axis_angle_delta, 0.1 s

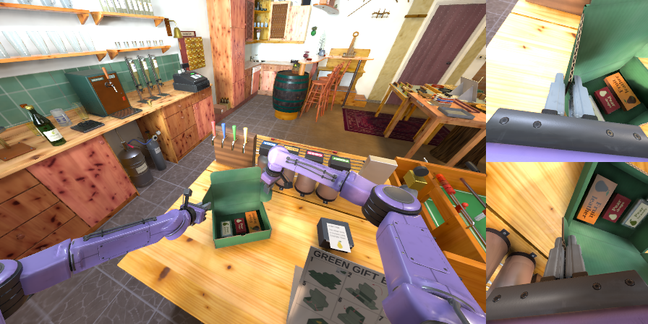R 609 -227 195, 10 8 -99, -52 85 1, 6. L 602 58 163, 70 -45 -56, -53 -85 1, 13. Base. Camera 135 -17 765, 77 -15 -63, -19 -98 0

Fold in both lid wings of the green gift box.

right position: -0.4 0.8 0.0; rotation: -0.04 0.05 -1.00 11.0; gripper: 0.0
left position: -0.3 -1.0 0.2; rotation: 0.13 0.23 0.96 11.9; gripper: 1.3
base: 0.0 0.0 0.0
